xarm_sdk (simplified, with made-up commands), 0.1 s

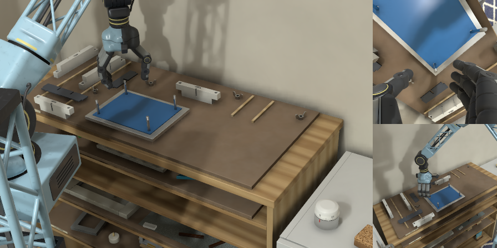R 755 -5 90, -1 3 -100, -41 91 3, 89, tips 0 -63 176, 30 49 178, 0 49 178, -30 49 178. Camera -851 -687 1010, 80 25 -54, 25 -97 -6
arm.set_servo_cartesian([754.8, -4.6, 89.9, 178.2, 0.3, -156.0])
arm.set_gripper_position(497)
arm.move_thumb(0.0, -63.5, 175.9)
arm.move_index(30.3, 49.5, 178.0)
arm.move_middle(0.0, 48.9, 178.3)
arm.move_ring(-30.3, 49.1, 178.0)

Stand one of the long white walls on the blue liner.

arm.set_servo_cartesian([778.9, 20.4, 92.7, 178.6, 0.6, -164.5])
arm.set_gripper_position(386)
arm.move_thumb(0.0, -52.5, 175.9)
arm.move_index(30.3, 38.4, 178.0)
arm.move_middle(0.0, 37.9, 178.3)
arm.move_ring(-30.3, 38.1, 178.0)
